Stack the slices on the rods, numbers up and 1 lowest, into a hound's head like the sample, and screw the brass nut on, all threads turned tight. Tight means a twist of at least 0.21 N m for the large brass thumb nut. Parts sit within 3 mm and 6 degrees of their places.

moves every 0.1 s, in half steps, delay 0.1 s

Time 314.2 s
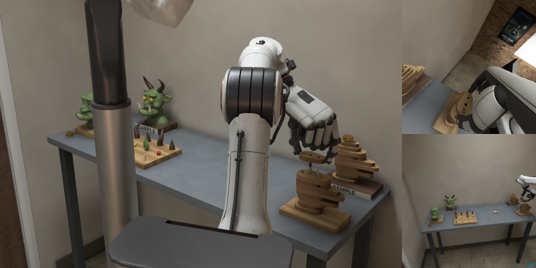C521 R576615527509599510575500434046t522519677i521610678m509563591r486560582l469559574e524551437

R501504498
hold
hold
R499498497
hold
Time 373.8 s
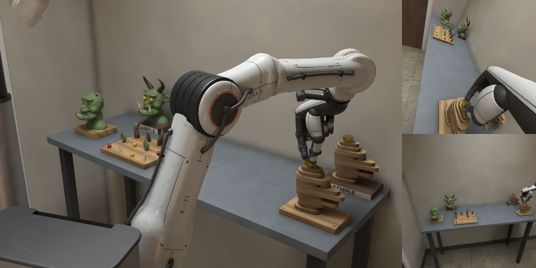C521 R574617529499600500483500598000t516550673i524580675m510564590r485560580l469559573e504553436

R508510496501532498500
R508510496499524497500
R509510494499516497500
R509510494499514497500
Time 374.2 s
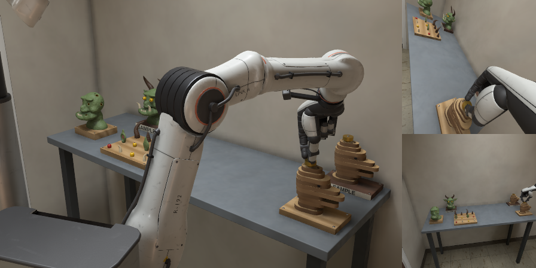C521 R573617529499600500502500600000t512551673i524580675m510564590r485560580l469559573e498551432

R509510494499514497500
R501500498500496500500
hold
hold
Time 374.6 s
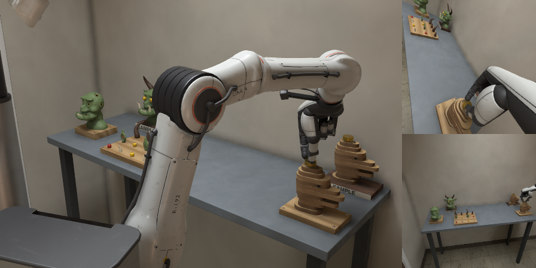C521 R573617529498600501503499600000t512551673i524580675m510564590r485560580l469559573e497551432

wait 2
Rt511517496i502484494r500501499
Rt510507499i501494498m500500503r500499502l501499502
Rt509492503i499509502m500499506r500498509l501498504
Rt508484503i498518503m499499514r500498507l501497510
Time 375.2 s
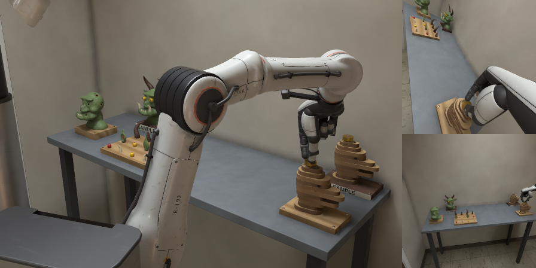C521 R574617529499600500503500600000t515550674i524581675m510563593r486559583l469558575e497551432

Rt507482503i497519503m499499512l501498509
Rt505484502i499510501r500500503
Rt502495501m500500503r500500503
Rt500501500r500500503l500500502
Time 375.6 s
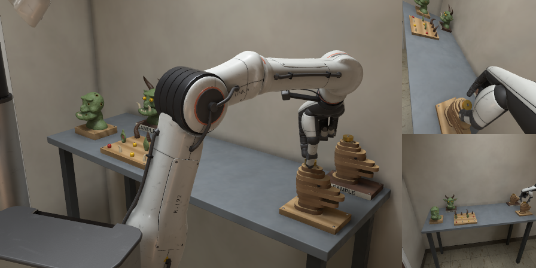C521 R574618529499600501504500600027t523532677i522598678m509562605r486558589l470556583e497551432

Rt499503500r500500503
R498496499r500500503
R499496497t499501500r500499502
R503498495499496497500
R508500496499494497500
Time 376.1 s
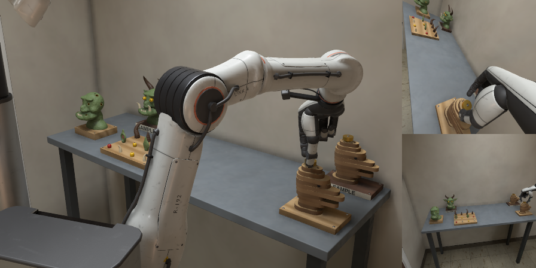C521 R574617529499600501503500600025t522534677i522599678m509562606r486557593l469556585e497551432

R511502495
R509504494
R503506495
R499506497
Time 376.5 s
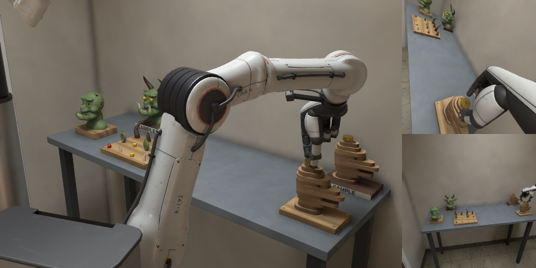C521 R576618528500600500501500600025t521534677i522599678m509562606r486557594l469556585e499551432

hold
hold
hold
R498500499t500504500i500497500
Rt500510500i500491500
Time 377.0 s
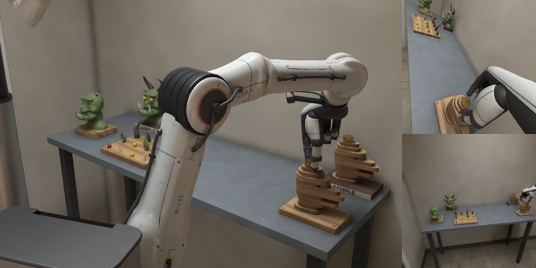C521 R576619528500600500501500600023t521535677i522598678m509562606r486557594l469556585e499551432

R498500499t500512500i500489500
Rt500511500i500488500
Rt500504498i500495498m500500499l501500499
Rt501515494i502485494m500500496r500501496l501500496
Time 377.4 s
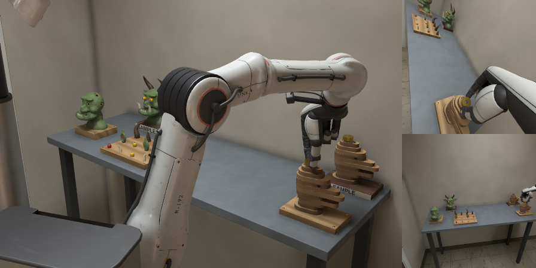C521 R576619528500600500501500600012t521543678i521591679m509562606r486557594l470556585e499551432

Rt503527490i505474490m500499495r500500496
Rt503529490i505473490m500500495r500500496l501501496
R498496499500508500500t503529490i505472490m500500495r500500496l501501496
R498496499500518500500m500500496r500501496
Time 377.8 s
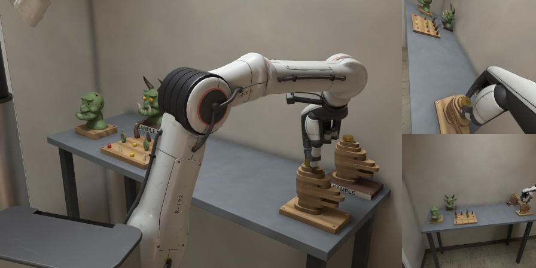C521 R576619528500600500504500600011t522544676i523590678m509562599r486557588l470557579e498551432

R497498498500522500500m500500496r500501496l500501497
R497498498501522498500t503529490i503472490m500500496r500501496l500501497
R498496499499522497500m500500496r500501496l500501497
R498496499498524499500t506529490m500500496r500501496l500501497
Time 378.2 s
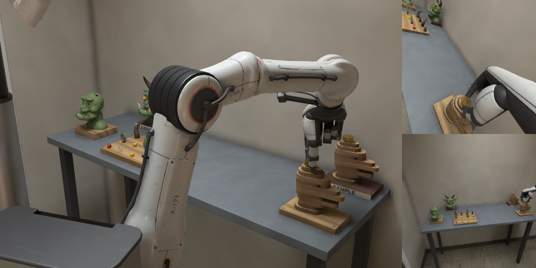C521 R576619528500600500520500598010t518544676i523590678m509562594r486558583l470558575e494550430

R499498497500524500500
R499498497501522498500t509529490m500501497r499502498l500501498
R499496497499522497500
R501496498498522499500t512529490i503473490m500502498r499502499
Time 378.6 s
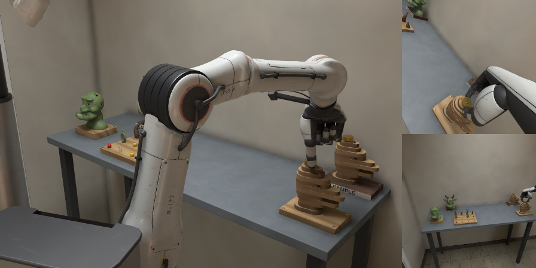C521 R575619529500600500537500593010t515545675i523589677m509563590r486560580l469559573e490549428

R502496497498518499500
R501496496501514498500t515530490
R499498497500498500500
hold
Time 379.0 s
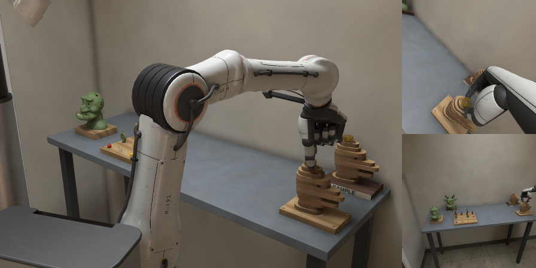C521 R575619529500600501544499590011t514545675i523590678m509564589r485561580l469559572e489548427

hold
Rt516530490
hold
Rt513524493i502479493
Rt505509498i500492498
R499496497t499500500i500501500
Rt500499500i500501500
R499496497t501498500i500501500
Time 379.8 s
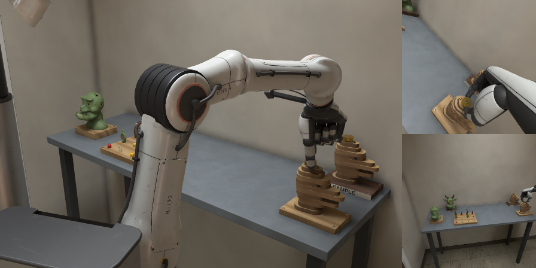C521 R575619529500600500541500591013t515543676i523591678m509564589r485561580l469559572e490548427

R498486499t501498500i500501500
R498474499t501494500i500504500m500499502r500499501l500499501
R496460495504500508500t503489500i499512500m500499508r500499502l501497504
R495452489507500517500t504485500i499516500m500497511r500497509l500498504
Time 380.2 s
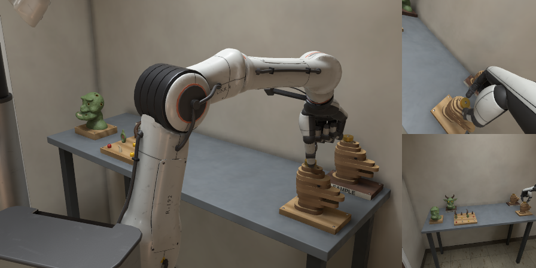C521 R576617528500600500542500591018t515540676i523594678m509564589r486560580l469559573e490548427

R494450477513502531500t504483501i499518500m500498510r500498506l501498507
R490454466518502541500t503485501i499514500m500500508r500499504l501499506
R486462461522500549500i499507500r500500503l501500504
R482470459524500550500t501496500l501500502
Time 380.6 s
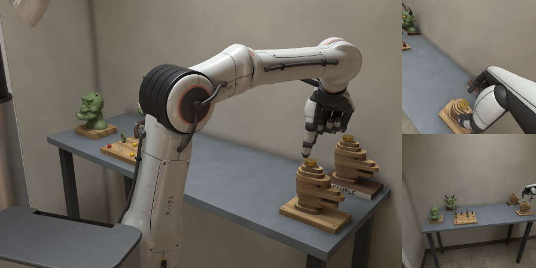C521 R573606525480597509543500591047t520520677i522615678m509561602r486558587l469556580e492549427

R479480456524500550500m499500501r500500503l501500503
R476484454522500552500r500500503
R474490450522498552500m500500501r500500503
R471494451520498548500r500500502l500500501
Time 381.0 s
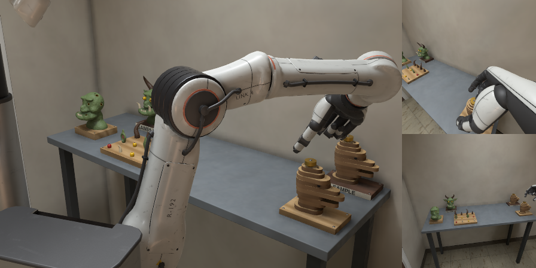C521 R567600516447580526543499590052t521516677i521617678m508562605r486558591l470556584e497549425

R472494456515500537500
R475494466511500527500
R485496480504498515500
R495500494501498506500
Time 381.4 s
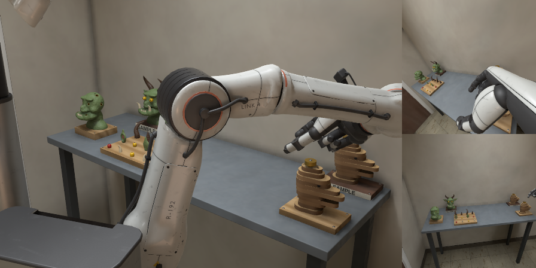C521 R560598507428560535543499590052t521516677i521617678m509562605r486557593l470556585e498549422

hold
hold
hold
hold
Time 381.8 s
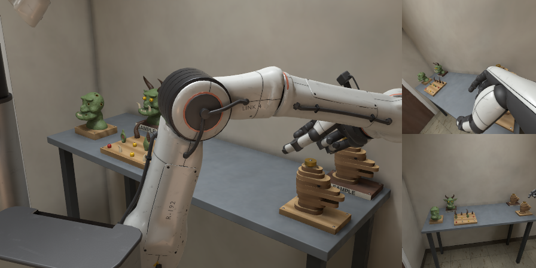C521 R560598507426558535542500591052t521516677i521617678m509562605r486557593l470556585e498550422

hold
R498498499
hold
hold
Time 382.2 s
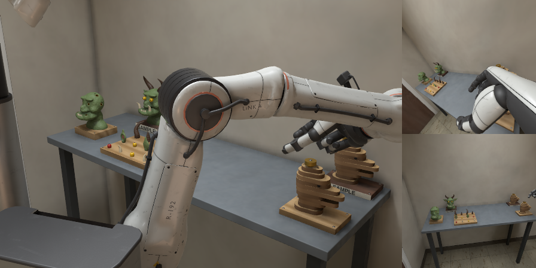C521 R560598507426558535542500591052t521516677i521617678m509562605r486557593l470556585e498550422

hold
hold
hold
hold
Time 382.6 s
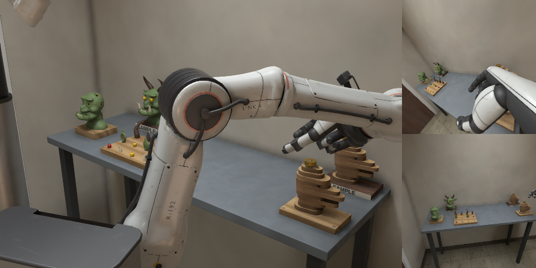C521 R560598507426558535542500591052t521516677i521617678m509562605r486557593l470556585e498550422

done
